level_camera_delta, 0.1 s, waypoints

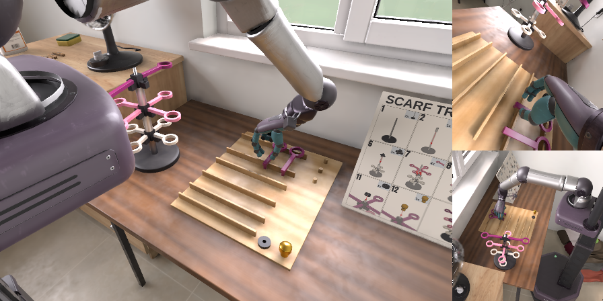R 104 500 629, -1 100 -3, -84 1 54, 22, tips 15 28 124, 24 66 125, 7 66 125, -10 40 66, -21 39 60. Base. Camera 563, -2 61 79, 100 3 0

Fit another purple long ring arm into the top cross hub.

R502517500500500500501t500500500i500501500m500500500r500500499l500500500 B500500500
